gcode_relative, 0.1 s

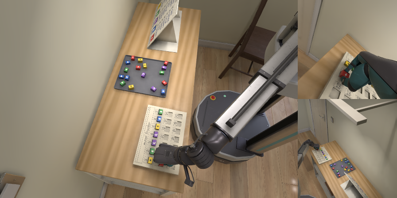R 481 620 45, 0 -1 -100, 100 9 0, 0, tips 15 33 122, 16 63 122, 7 33 70, -8 28 64, -17 31 57. Base. Camera 496 779 855, 14 -47 -87, -95 -31 1

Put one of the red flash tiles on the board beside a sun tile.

G91 G1 X0.2 Y0.0 Z-2.0 A0.0 B0.0 C0.0 S0.0
M100 (thumb) -0.8 -4.3 1.3
M100 (index) -0.9 4.7 1.0
